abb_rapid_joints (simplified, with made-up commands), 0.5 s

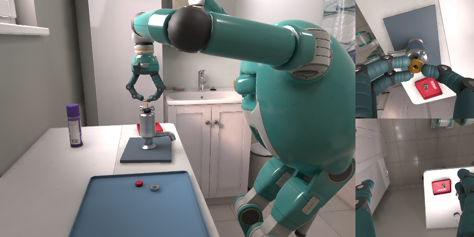R joints -58 105 122 124 -53 111 142, 275 -343 329, 0 0 -100, 0 100 0, 126, tips 0 -75 146, 12 74 147, -12 74 147. L joints 117 46 -73 95 -81 94 55, 493 39 180, 0 0 -100, 94 -35 0, 14, tips 0 18 130, 12 -14 131, -12 -12 131. Torso joints 401. Base. Camera 469 931 374, -8 -96 -28, -100 9 0
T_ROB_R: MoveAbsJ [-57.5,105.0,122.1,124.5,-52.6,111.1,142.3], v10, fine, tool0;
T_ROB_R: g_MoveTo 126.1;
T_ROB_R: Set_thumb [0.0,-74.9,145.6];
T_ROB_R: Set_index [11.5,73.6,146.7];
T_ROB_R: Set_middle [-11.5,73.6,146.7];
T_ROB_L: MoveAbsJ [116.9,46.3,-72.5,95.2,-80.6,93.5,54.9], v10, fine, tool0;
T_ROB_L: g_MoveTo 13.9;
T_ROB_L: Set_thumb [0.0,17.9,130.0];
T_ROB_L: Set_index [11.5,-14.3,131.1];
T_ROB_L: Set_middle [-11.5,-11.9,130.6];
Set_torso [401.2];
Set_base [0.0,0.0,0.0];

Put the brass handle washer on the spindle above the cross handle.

T_ROB_L: MoveAbsJ [117.1,44.1,-73.1,94.6,-81.4,92.7,59.9], v40, fine, tool0;
T_ROB_L: g_MoveTo 0.0;
T_ROB_L: Set_thumb [0.0,13.6,128.0];
T_ROB_L: Set_index [11.5,-9.4,128.8];
T_ROB_L: Set_middle [-11.5,-9.6,128.8];
